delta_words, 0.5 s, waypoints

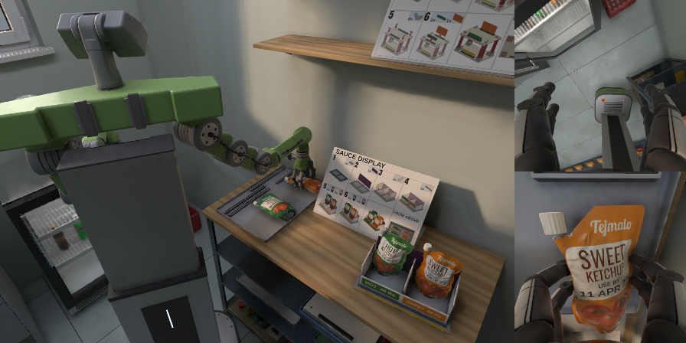R 185 904 1278, 5 100 -5, 66 0 75, 71, tips 18 -37 147, 18 50 147, -18 54 146, -18 -36 147. L -709 725 1281, 0 100 0, 96 0 28, 126, tips 18 74 147, 18 -74 147, -18 -74 147, -18 74 147. Base. Camera 931, -3 54 84, 100 5 0

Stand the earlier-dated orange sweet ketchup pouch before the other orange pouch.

R right 1 tipaway 0 close 44t500517496i500472496m500470498r500526493 L right 0 B500500500
